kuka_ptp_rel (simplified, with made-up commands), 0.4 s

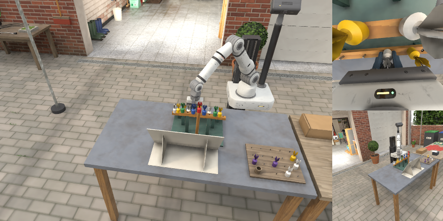R joints 51 32 101 0 47 -49, 396 -421 84, 0 0 -100, -5 -100 0, 25. Torso joints 422. Base. Camera 1704 -461 1126, -78 -10 -62, -12 99 -1

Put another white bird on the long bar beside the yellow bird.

PTP_REL {A1 -0.01, A2 0.08, A3 -0.03, A4 -0.01, A5 -0.05, A6 -0.01}
GRIP(42.2)
